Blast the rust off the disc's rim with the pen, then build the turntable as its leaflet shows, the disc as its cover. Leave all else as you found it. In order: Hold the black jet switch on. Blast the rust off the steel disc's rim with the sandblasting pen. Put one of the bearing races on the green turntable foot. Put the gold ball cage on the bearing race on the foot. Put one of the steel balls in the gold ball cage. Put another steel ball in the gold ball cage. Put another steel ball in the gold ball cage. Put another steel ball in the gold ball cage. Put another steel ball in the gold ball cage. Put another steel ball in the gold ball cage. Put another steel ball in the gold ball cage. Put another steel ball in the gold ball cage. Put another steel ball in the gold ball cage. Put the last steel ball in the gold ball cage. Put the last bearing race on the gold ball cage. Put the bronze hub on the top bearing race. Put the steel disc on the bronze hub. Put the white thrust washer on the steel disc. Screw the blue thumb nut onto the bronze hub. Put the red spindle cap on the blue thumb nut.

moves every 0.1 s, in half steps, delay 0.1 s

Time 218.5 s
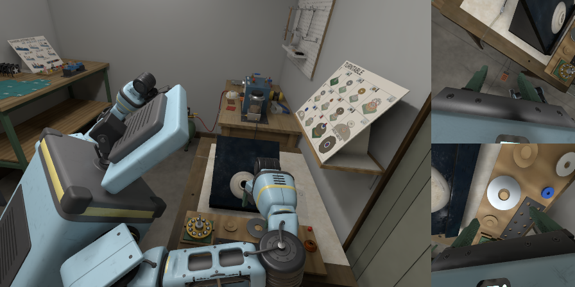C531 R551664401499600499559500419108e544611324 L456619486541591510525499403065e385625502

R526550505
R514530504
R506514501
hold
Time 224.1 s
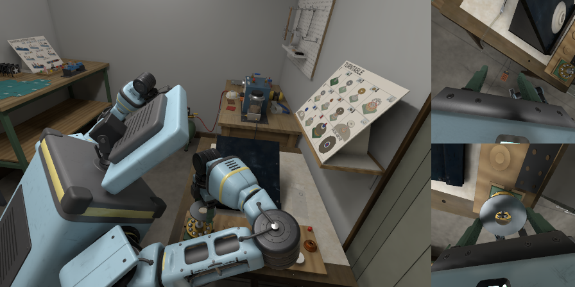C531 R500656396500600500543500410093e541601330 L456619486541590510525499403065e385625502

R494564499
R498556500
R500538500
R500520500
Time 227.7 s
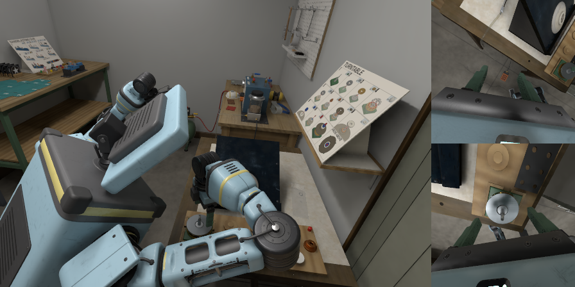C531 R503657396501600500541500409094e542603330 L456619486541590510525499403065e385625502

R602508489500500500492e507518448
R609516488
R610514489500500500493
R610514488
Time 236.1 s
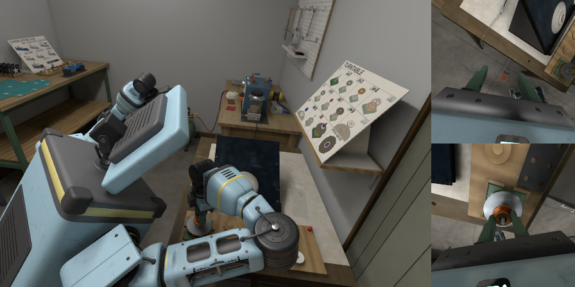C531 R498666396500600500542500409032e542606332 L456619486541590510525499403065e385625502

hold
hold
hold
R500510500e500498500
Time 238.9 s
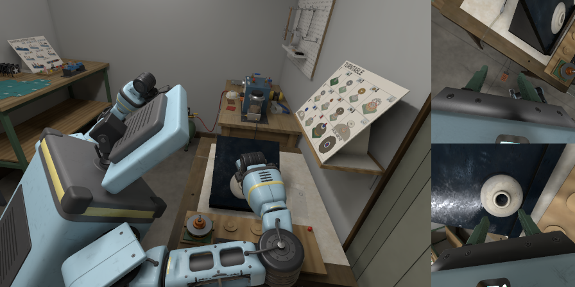C531 R540650435504582557543550425063e544614327 L456619486542590510525499403065e385625502

R521512521
R509506509
R502504502
hold
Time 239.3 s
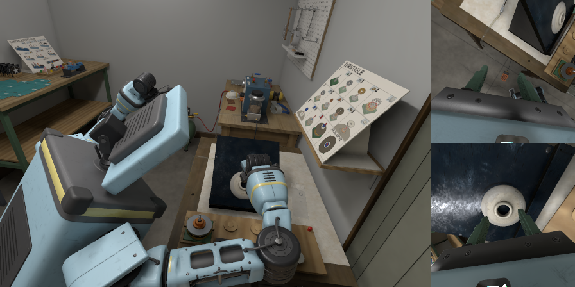C531 R546653440504581558543551426063e544616331 L456619486541590510525499403065e385625502

hold
hold
hold
hold
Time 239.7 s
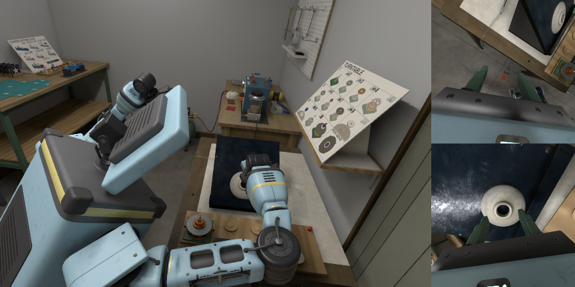C531 R546653440504581558543551425063e544616331 L456619486541590510525499403065e385625502

hold
hold
R497512508
R494526517
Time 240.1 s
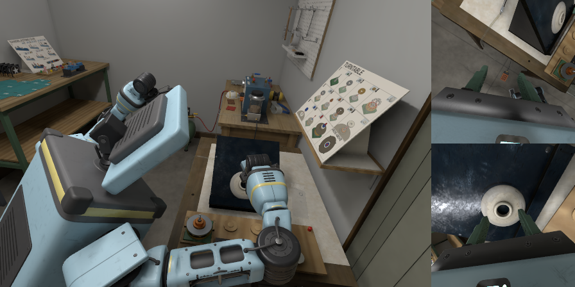C531 R546653440504581558543551425063e544616331 L456619486541590510525499403065e385625502

R493540525502500498500
R494542529
R497536524
R500522516
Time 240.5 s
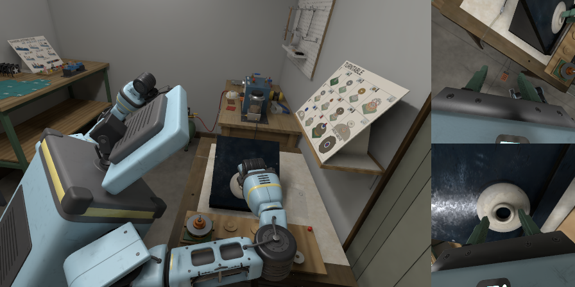C531 R544662446504581559543551426063e544620335 L456619486541591510525499403065e385625502

R501512508
hold
hold
R500500500500500500477
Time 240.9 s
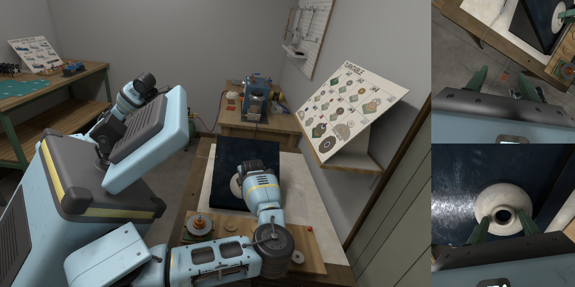C531 R544664447504581559543551426063e544622337 L456619486541590510525499403065e385625502

hold
hold
hold
R498494498
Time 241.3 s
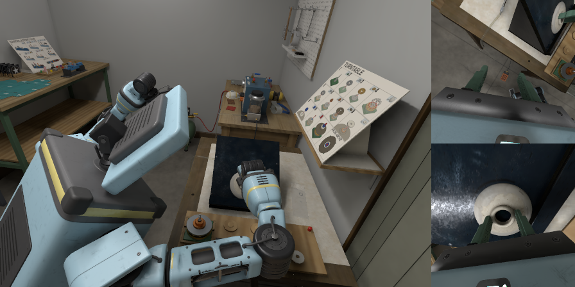C531 R544664447504581559543551426050e544622337 L456619486541590510525499403065e385625502

R498482488
R499460474e502474472
R497440459
R487436446494500501500
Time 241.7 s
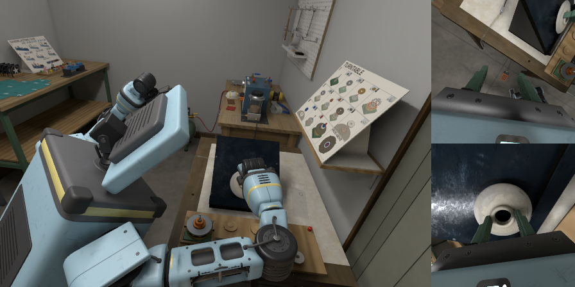C531 R544658443504581559543551426050e544619335 L456619486541590510525499403065e385625502

R466450437484500502500
R448466435475500503500
R434480435467500504500e492460497
R426488434463500503500e489454507
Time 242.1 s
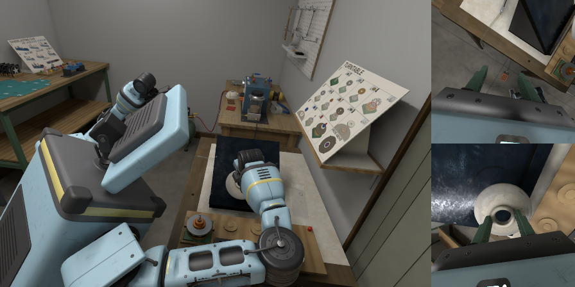C531 R538649431504586550543544421050e544612328 L456619486541591510525499403065e384625502

R422492431461500503500
R419494429463500503500
R415498428465500503500
R415504426469500502500e491472505
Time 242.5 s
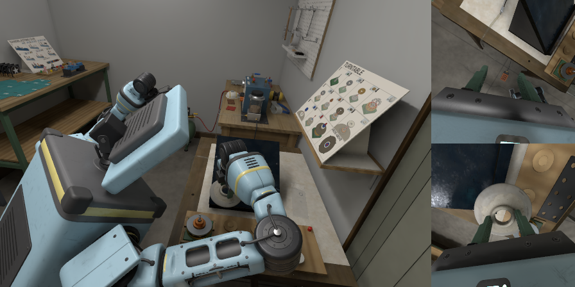C531 R519647415502597523542520411050e542604329 L456619486541591510525499403065e385625502

R415510426473500503500e491476505
R422516433477500503500e493482505
R435522445482500502500
R454534464488500502500
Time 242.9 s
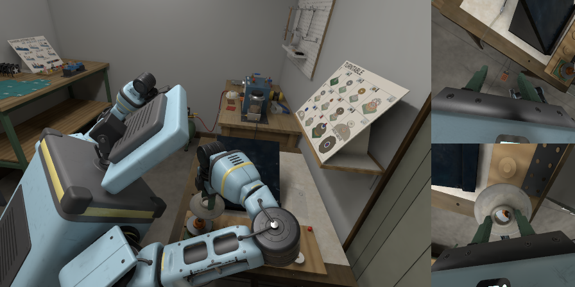C531 R502650400501600505541504409050e540599330 L456619486541590510525499403065e385625502

R478552483494500501500
R495554495
R498540500
R498522500
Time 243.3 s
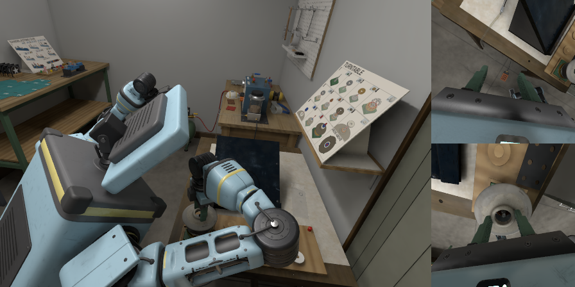C531 R498660396500600500541500409050e541602332 L456619486541591510525499403065e385625502

hold
hold
hold
hold
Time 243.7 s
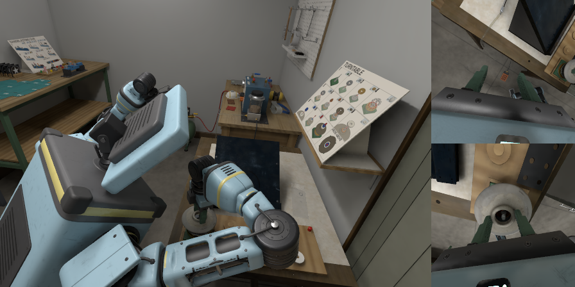C531 R498662396500600501541501409050e542604332 L456619486541590510525499403065e385625502

hold
hold
hold
R500500500
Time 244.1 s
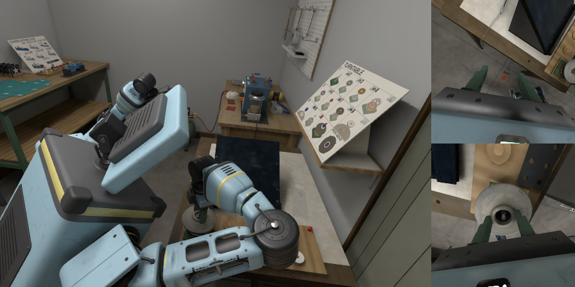C531 R498662396500600501541501409050e542604332 L456619486541590510525499403065e385625502

hold
hold
hold
hold
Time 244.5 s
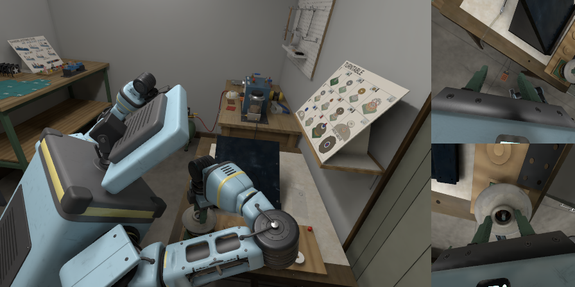C531 R498662396500600501541501409050e542604332 L456619486541590510525499403065e385625502

R502506498498500500500
R502512498
R502518498
R500520500
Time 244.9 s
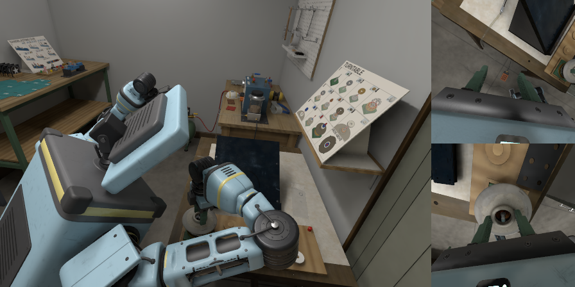C531 R498664396500600500541500409050e542605332 L456619486541590510525499403065e385625502

R500518500
R500516500
hold
hold
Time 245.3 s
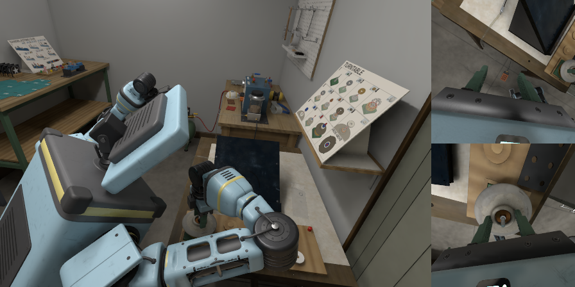C531 R498668396500600500541500409050e542607333 L456619486541590510525499403065e385625502

hold
hold
hold
hold
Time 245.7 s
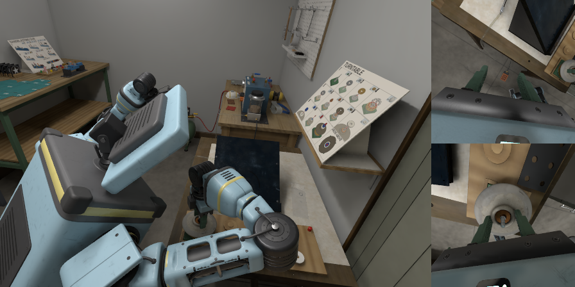C531 R498668396500600500541500409050e542607333 L456619486541590510525499403065e385625502

hold
hold
R500506500
R500512500500498500512e500498500
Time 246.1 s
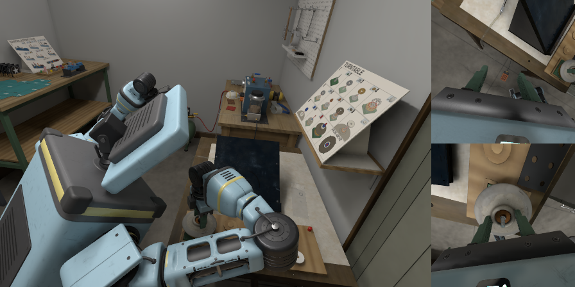C531 R498668396500600500541500409050e542607333 L456619486541590510525499403065e385625502

R500510500
hold
hold
R500500500
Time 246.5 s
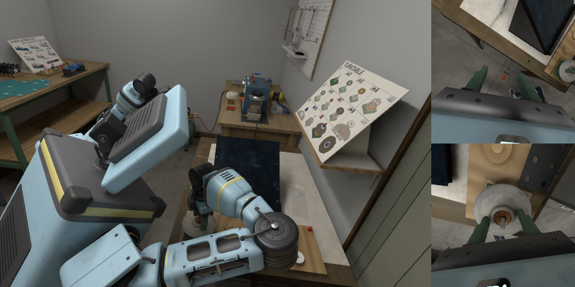C531 R499669396500600500542500409062e542607333 L456619486541590510525499403065e385625502

R500486500
R500468500
R506446499
R517436496
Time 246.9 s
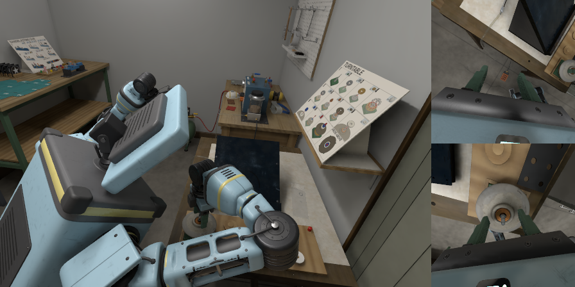C531 R499665396500600500542500409062e542605332 L456619486541591510525499403065e385625502

R546456488
R575486480
R594508476
R600514475498500500503e506522440
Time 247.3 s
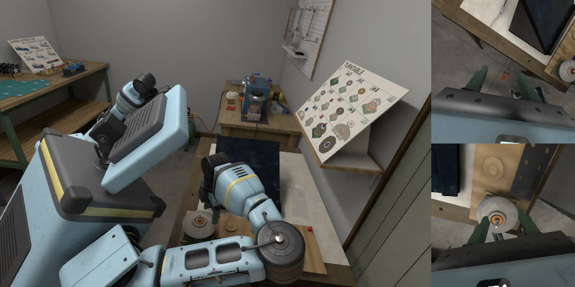C531 R510657393500600500542500409062e542604324 L456619486541590510525499403065e385625502

R602516473e503522444
R604516474500500500500e501522448
R604518474e499520460
R602516473
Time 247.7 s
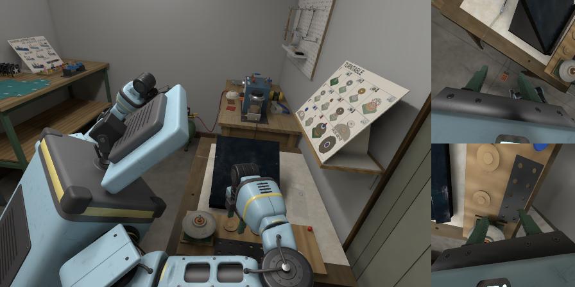C531 R530660388499600499542500409065e543609312 L456619486541590510525499403065e384625502

R602514473
R602516473
R602518475
R602520475
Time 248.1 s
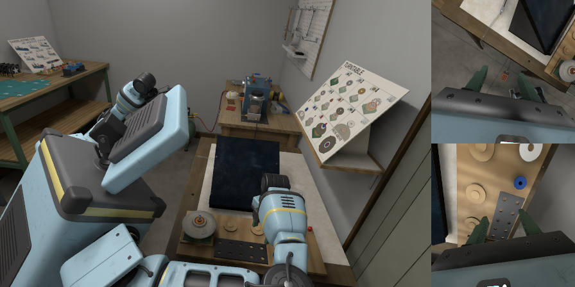C531 R555664382499600500542500409065e543613306 L456619486541590510525499403065e385625502

R602522475e502510502
R598524475e501506506
R588526477e502508516
R575524482
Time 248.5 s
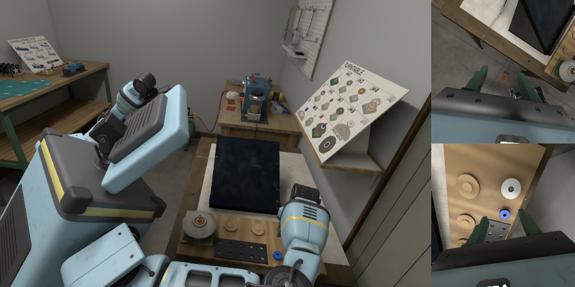C531 R576669377499600500542500409065e544616307 L456619486541590510525499403065e385625502

R552518489
R531510494
R514504498
hold
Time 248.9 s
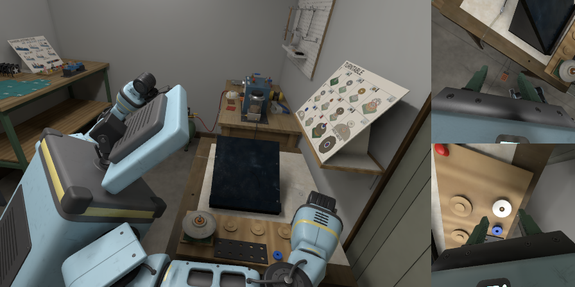C531 R587672374499600500542500409065e544618310 L456619486541590510525499403065e385625502

hold
hold
hold
hold
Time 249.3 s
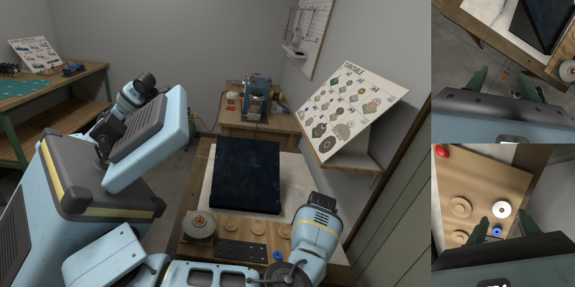C531 R587672374500600500542500409065e544618310 L456619486541590510525499403065e385625502

hold
hold
hold
hold
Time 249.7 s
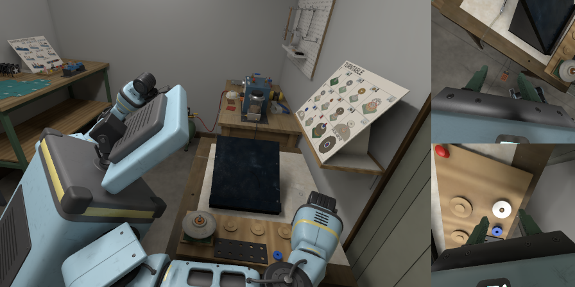C531 R587672374500600500542500409065e544618310 L456619486541590510525499403065e385625502

hold
hold
hold
hold
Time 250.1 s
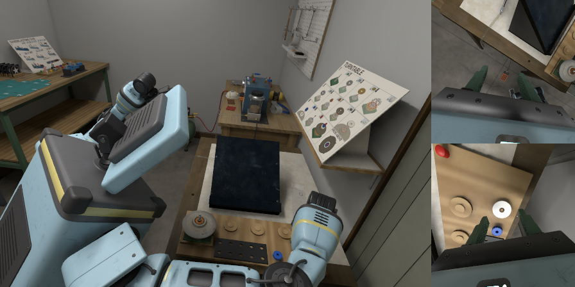C531 R587672374500600500542500409065e544618310 L456619486541590510525499403065e385625502

hold
hold
hold
hold
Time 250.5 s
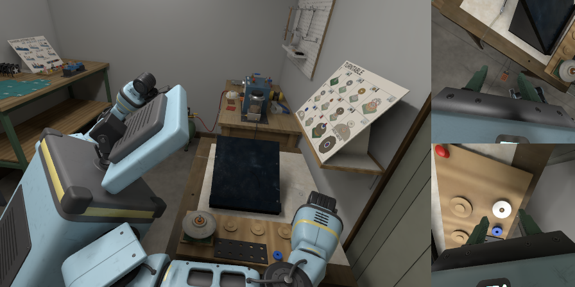C531 R587672374500600500542500409065e544618310 L456619486541590510525499403065e385625502

hold
hold
hold
hold
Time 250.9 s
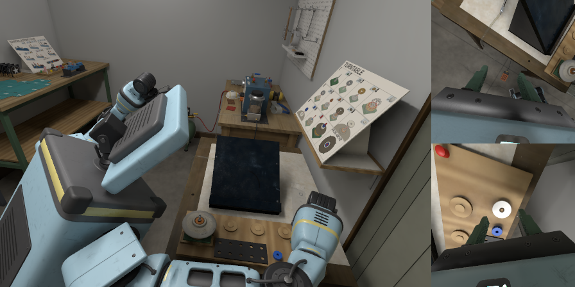C531 R587672374500600500542500409065e544618310 L456619486541590510525499403065e385625502

hold
hold
hold
hold
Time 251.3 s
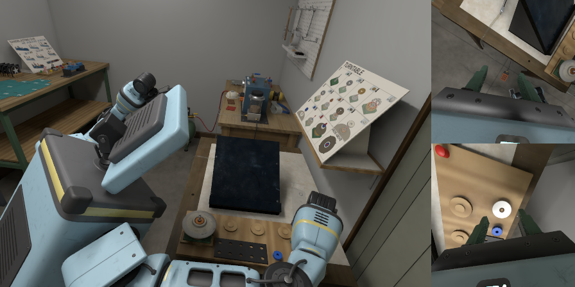C531 R587672374500600500542500409065e544618310 L456619486541590510525499403065e385625502

hold
hold
hold
hold
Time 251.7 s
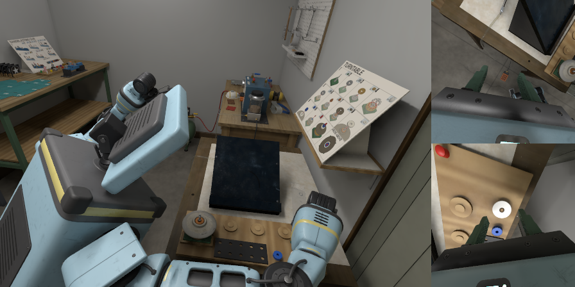C531 R587672374500600500542500409065e544618310 L456619486541590510525499403065e385625502

hold
hold
hold
R500510502500502500500
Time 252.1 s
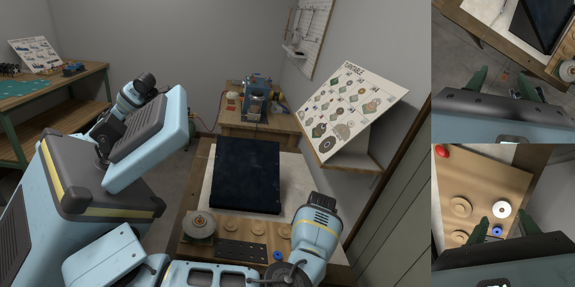C531 R587672374500600500542500409065e544618310 L456619486541590510525499403065e385625502

R500522502
R500534502
R502540502
R502534502
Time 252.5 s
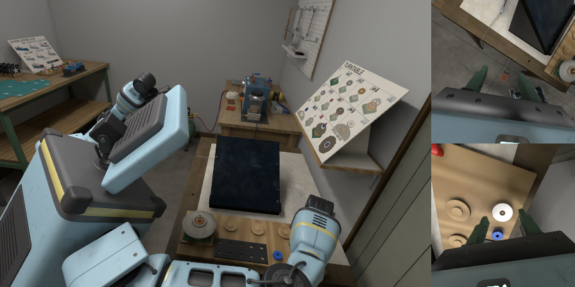C531 R587677375500600500541500409065e545620310 L456619486541590510525499403065e385625502

R500520502
R500508500
R500502500
hold
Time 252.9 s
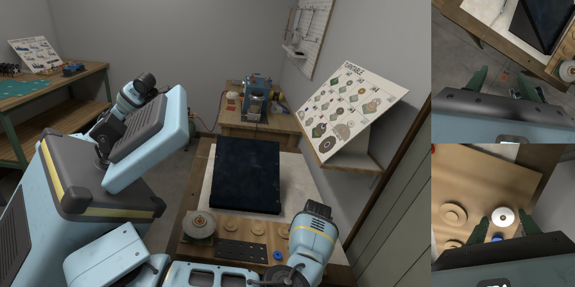C531 R587681375500600500541500409065e545622310 L456619486541590510525499403065e385625502

R500500500500500500474
hold
hold
hold
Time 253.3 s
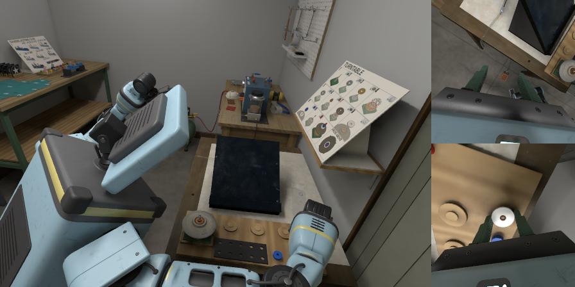C531 R587681375500600500541500409045e545622310 L456619486541590510525499403065e385625502

R500498500
R498484500
R494470501500500500492
R473458508e497478492
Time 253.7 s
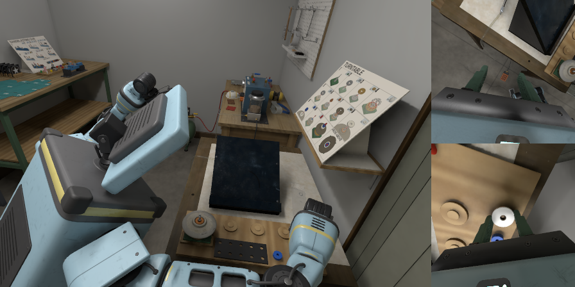C531 R587679375500600500541500409045e545622310 L456619486541591510525499403065e385625502

R446454515e494474483
R425454520e496476483
R412456523e494482483
R408458524e495480491
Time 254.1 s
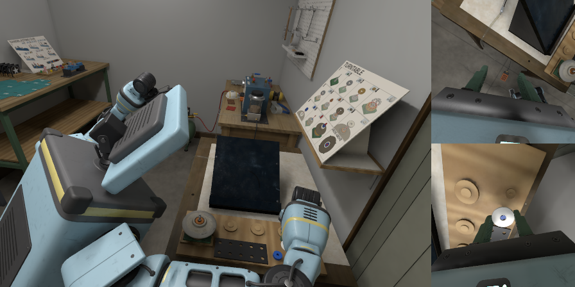C531 R574670378500600500541500409045e544617308 L456619486541590510525499403065e385625502

R406460524
R406460524
R406462524
R404466526
